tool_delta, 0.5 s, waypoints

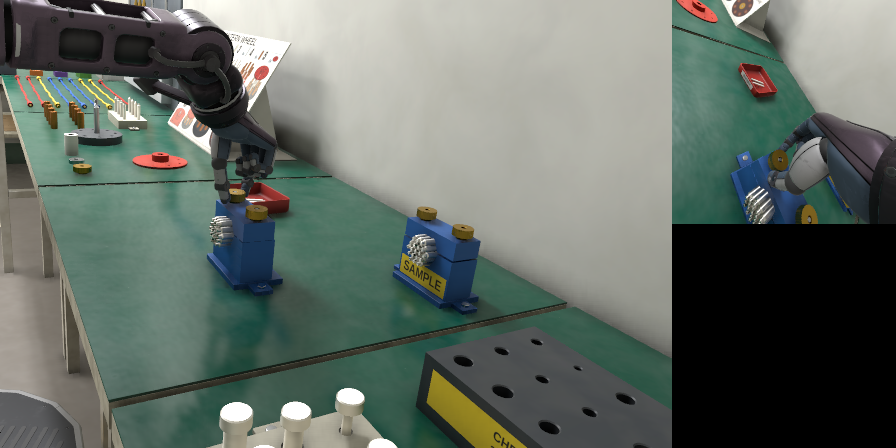R -105 214 718, 0 100 0, 50 0 87, 17, tips 11 19 104, 13 59 105, 5 37 58, -8 34 52, -18 33 48. Base. Camera 312, 4 32 95, 99 -11 0

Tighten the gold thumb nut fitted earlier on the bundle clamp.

R500500500500500500483t492515500i510485498m500500499l500500500 B500500500
